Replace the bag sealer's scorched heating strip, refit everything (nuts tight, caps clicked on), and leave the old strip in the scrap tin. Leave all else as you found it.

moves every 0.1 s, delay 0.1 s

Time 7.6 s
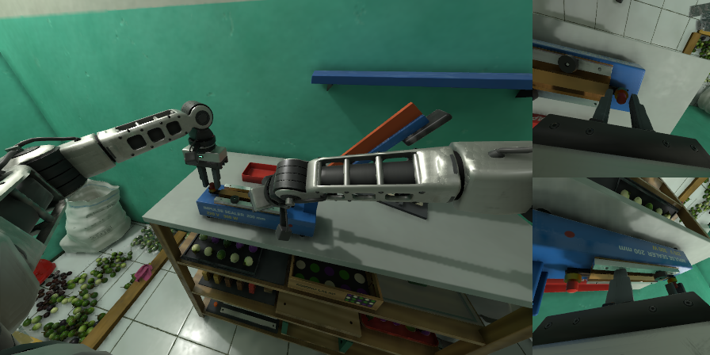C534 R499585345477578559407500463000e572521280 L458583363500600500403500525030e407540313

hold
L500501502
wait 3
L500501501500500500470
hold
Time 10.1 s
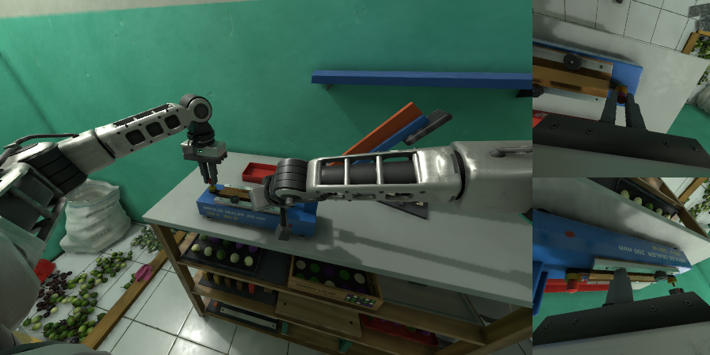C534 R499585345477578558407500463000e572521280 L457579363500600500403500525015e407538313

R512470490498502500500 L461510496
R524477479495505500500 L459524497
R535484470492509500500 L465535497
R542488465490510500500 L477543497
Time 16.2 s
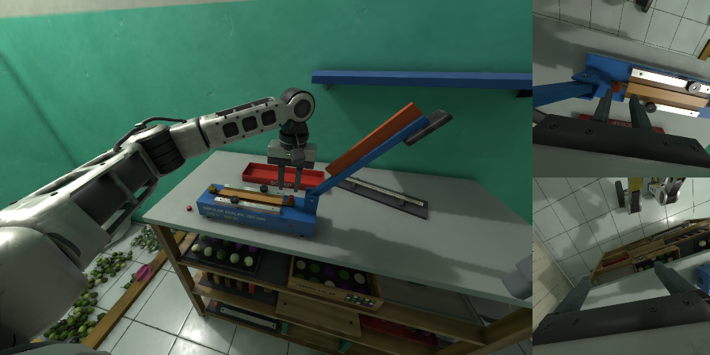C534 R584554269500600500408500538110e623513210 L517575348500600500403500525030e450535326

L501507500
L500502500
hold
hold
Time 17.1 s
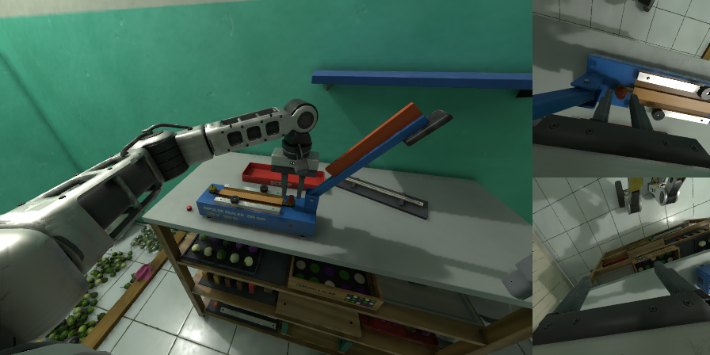C534 R584554269500600500408500538110e624513210 L518580347500600500403500525030e450538326

L500507500
hold
hold
hold
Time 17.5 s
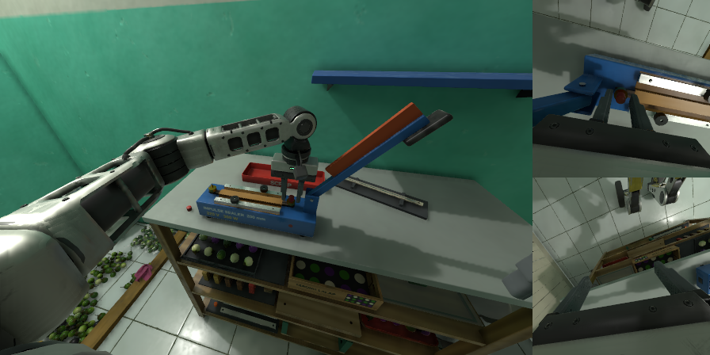C534 R584554269500600500408500538110e624513210 L518583347500600500403500525030e450540326

L500500500499500500470
hold
L500500500500500500500
hold
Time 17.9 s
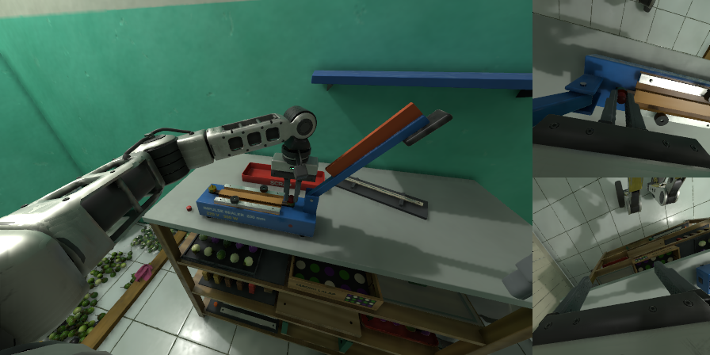C534 R584554269500600500408500538110e624513210 L518583347500600499403500525015e450540326

L499499500
L499497500
L499495500
L499493500
L499491500
L499489500
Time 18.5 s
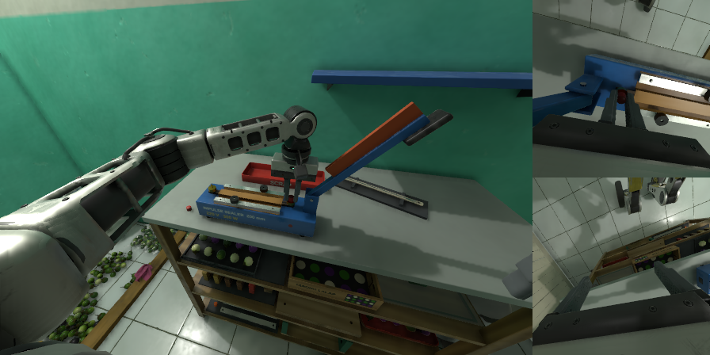C534 R584554268500600500408500538110e623513209 L518583347500600499403500525015e450540326

L499487500
L499488500
hold
L501500500
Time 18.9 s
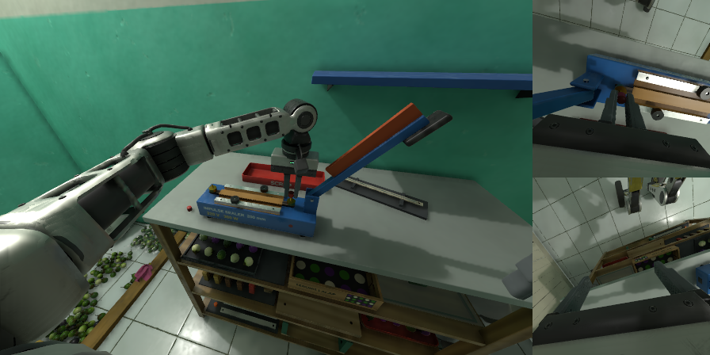C534 R584554269500600500408500538110e624513210 L518580347500600500403500525015e450538326

hold
hold
hold
L500498500500512500500e498495500
L500495501500526500500
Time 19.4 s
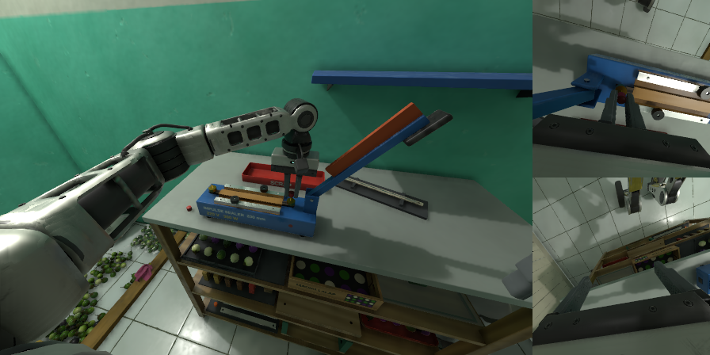C534 R584554269500600500408500538110e624513210 L518579347500600500403500525015e450538326

L501492504500539500500
L502492506500547500500
L503494508500551500500
L503496510500553500500
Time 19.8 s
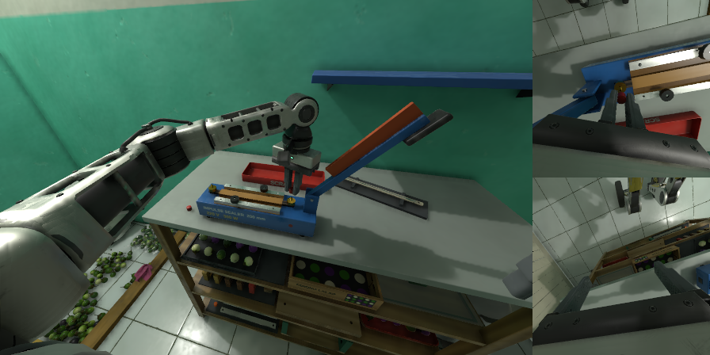C534 R584554269500600500408500538110e624513209 L518577349500600500429500570015e451535326

L503497511500553500500e506494500
L504498511500553500500e508493499
L504500510500553500500e507496499
L504502511500553500500e508499499
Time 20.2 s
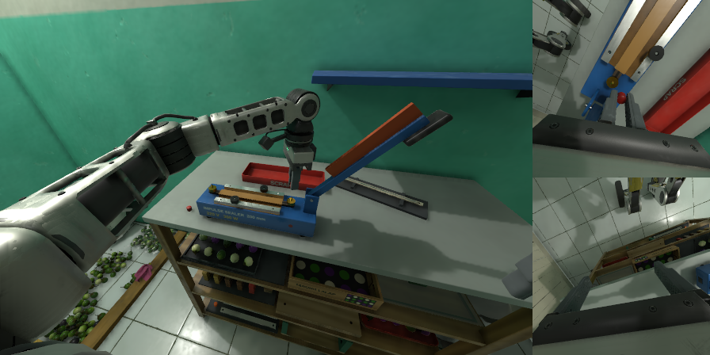C534 R584554269500600500408500538110e624513210 L520575353500600499498501600015e454533326

L504502511501553500500e507499499
L503503510501553500500e508498500
L503504510500554500500e507499499
L503506510500554500500e507501499
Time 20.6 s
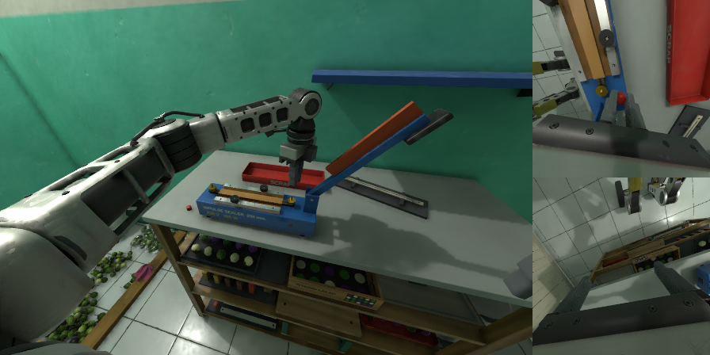C534 R584554269500600500408500538110e624513210 L521576357499600500569500572015e458532326

L503508509500553500500e506502499
L503510508500550500500e504502498
L503521508500538500500
L503534509500523500500
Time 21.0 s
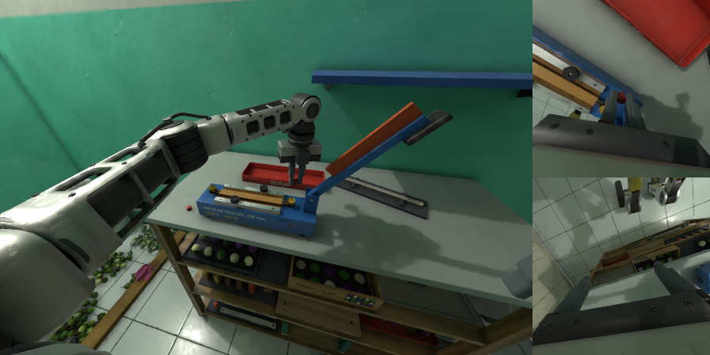C534 R584554269500600500408500538110e624513210 L523579361499600500600501503015e461533325

L502543507500511500500
L501547503
L500540500
L500529500
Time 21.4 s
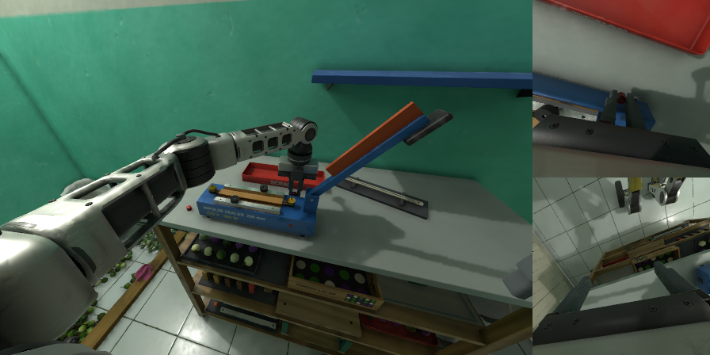C534 R584554269500600500408500538110e624513210 L524596364499600500598501481015e463541325

L500518500
L500511500
hold
hold
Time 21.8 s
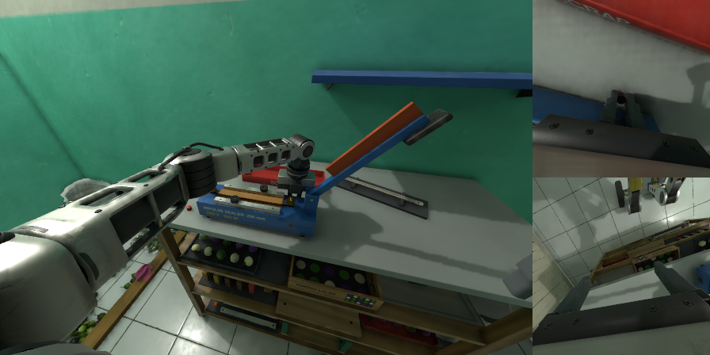C534 R584554269500600500408500538110e624513210 L523606364499600500598501482015e464546324

L500501500500500500511
hold
hold
hold
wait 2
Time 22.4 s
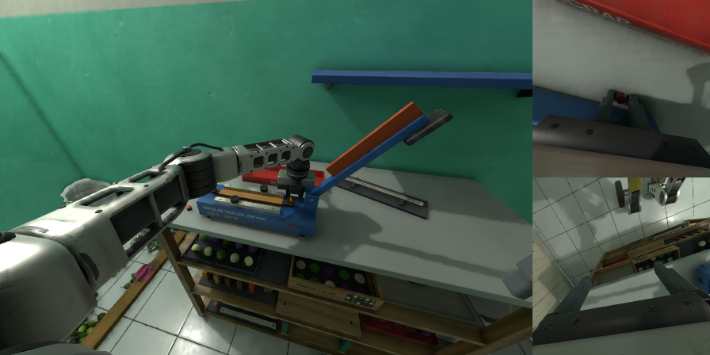C534 R584554269500600500408500538110e624513210 L523606364499600500598501482026e464546324

L500498500
L500491500
L500482500
L500477500
L500477500500500500511
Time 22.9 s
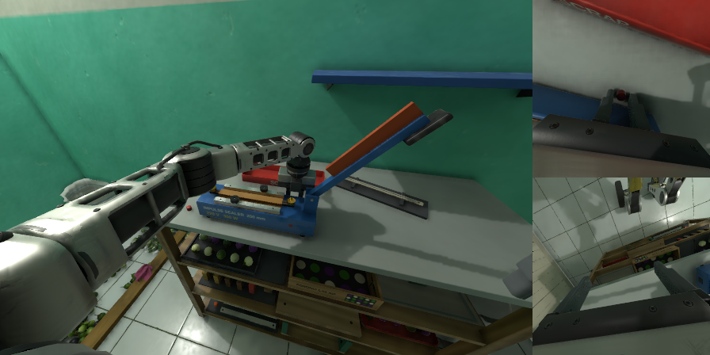C534 R584554269500600500408500538110e624513210 L524602364499600500598501482026e463544324

L499476500e498484502
L498473500e498485502
L491467499e491484503
L484463498500498500500
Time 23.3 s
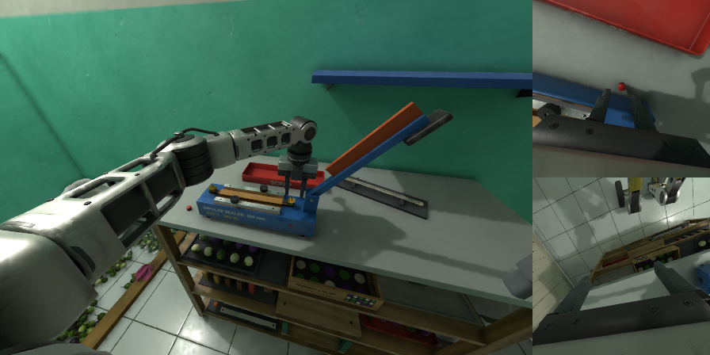C534 R584554269500600500408500538110e624513210 L523591364499600501598501482037e462539325

L474467497500485500500
L468477496500471500500
L465486496499459500500
L466492496499452500500e467499499
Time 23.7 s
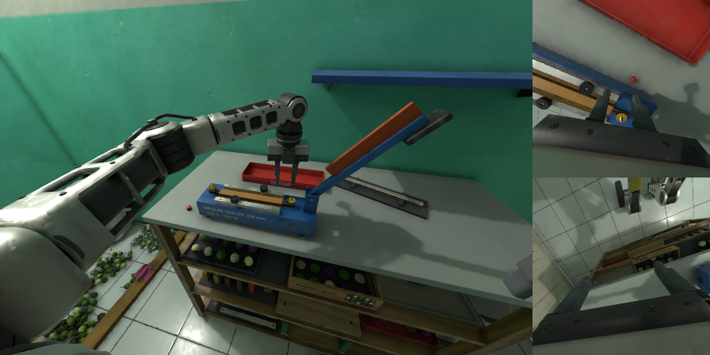C534 R584554269500600500408500538110e624513210 L513578363499600501600500503037e452533326

L469499497500452500500e470500498
L473505497500457500500e474502497
L484510498499466500500
L494511499499476500500
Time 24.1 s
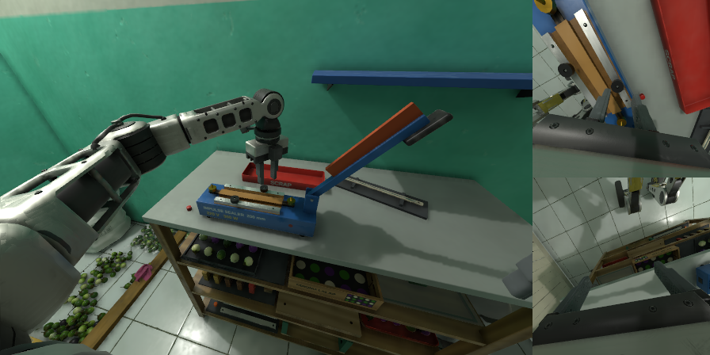C534 R584554269500600500408500538110e624513210 L500577361500600500576500565037e438534326

L500508500500488500500
hold
hold
hold
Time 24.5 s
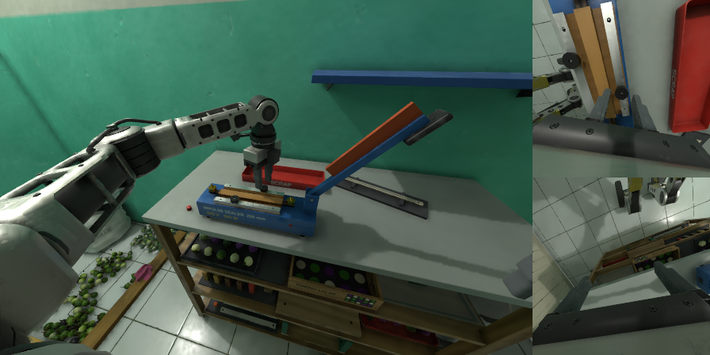C534 R584554269500600500408500538110e624513210 L498580361500600500560500580037e437535325

L500502500
L501506500
L501510500
L500513500
L500511500
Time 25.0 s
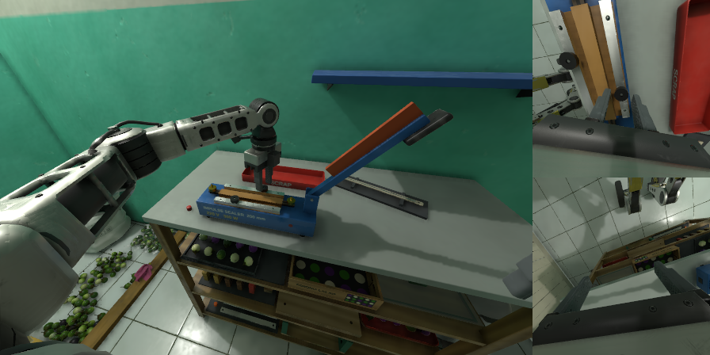C534 R584554269500600500408500538110e624513210 L498582361500600500560500580037e437536325

L500507501
hold
L500501500
hold
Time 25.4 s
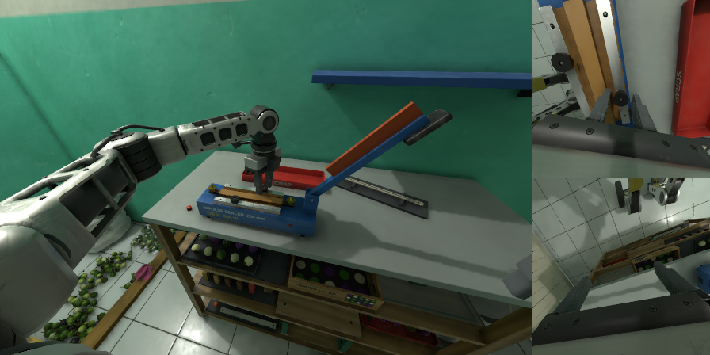C534 R584554269500600500408500538110e624513210 L498586361500600500560500580037e437538325

hold
L500500500500499500463
hold
L500500500500500500500
hold
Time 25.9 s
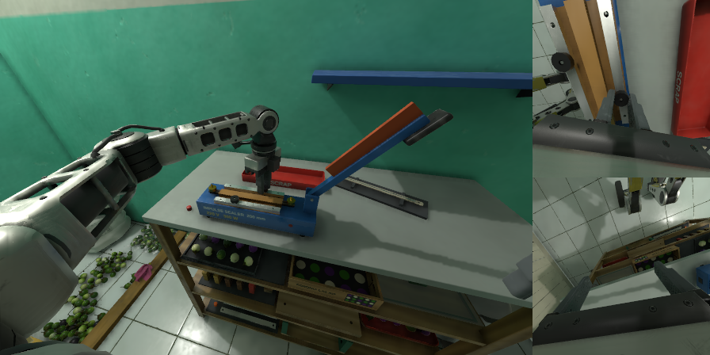C534 R584554269500600500408500538110e624513210 L498586361500600500560500580023e437538325

L500500500500488500500
L500500500500465500500
L500500500500448500500
L500500500500442500500e500500500
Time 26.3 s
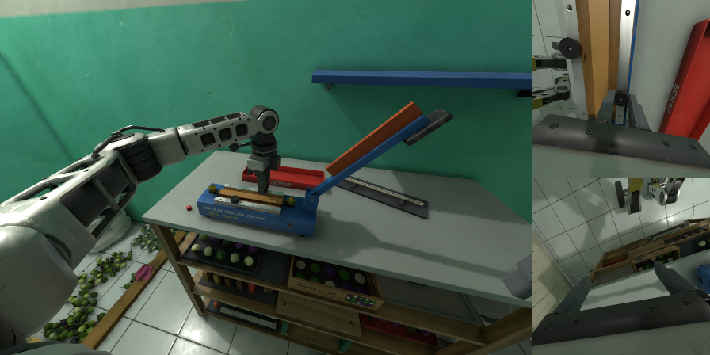C534 R584554269500600500408500538110e624513210 L498586361500600500530500595023e437539325

L500500500500442500500
L500500500500442500500
L500500500500442500500
L500500500500442500500e499498500
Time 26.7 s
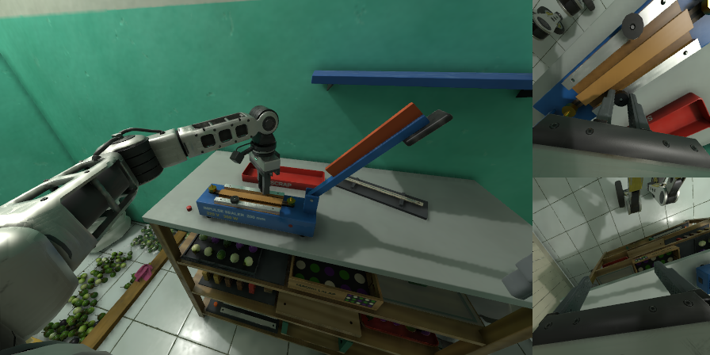C534 R584554269500600500408500538110e624513210 L498586361500600500448500585023e437540325

L500500500500442500500
L500500500500442500500
L500500500500442500500
L500500500500442500500
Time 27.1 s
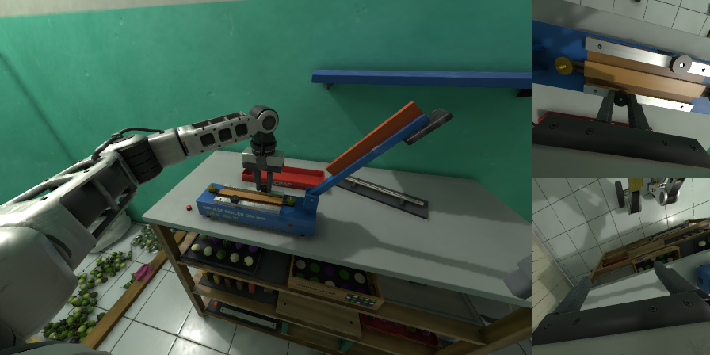C534 R584554269500600500408500538110e624513210 L498585361500600500401500517023e437539325

L500500501500442500500
L500500501500442500500e501501500
L500500501500442500500
L500500500500441500500
